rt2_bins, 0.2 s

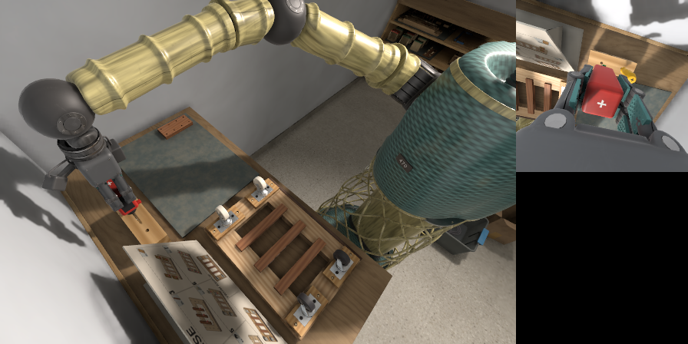R 994 -93 1161, 3 2 -100, 42 -91 0, 42. Base. Camera 821 259 1652, -25 -52 -81, -94 33 8

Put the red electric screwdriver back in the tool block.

0 128 128 110 128 128 128 252 128 128 128
